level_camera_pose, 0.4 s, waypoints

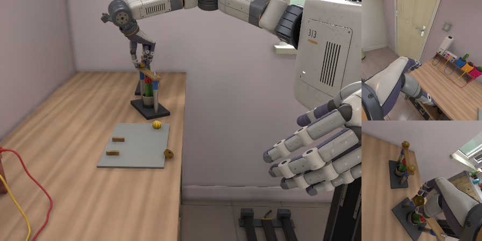R -150 344 1276, 0 100 0, 63 0 78, 31, tips 15 23 124, 24 69 125, 6 69 125, -10 42 57, -22 41 52. L 134 188 360, -66 62 43, 54 -1 84, 96, tips 15 12 123, 21 -106 124, 4 -106 125, -13 -107 122, -28 -104 102. Base. Camera 513, 0 42 91, 100 0 0
R462586569500600500563500578031t500500500i500500500m500500500r500500500l500500500 L533547340434562543554499584096t500500500i500500500m500500500r500500500l500500500 B500500500

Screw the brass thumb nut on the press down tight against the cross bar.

R462586569500600500474500597034t500499500i500502500m500502500r500499507l501498505 L534547340
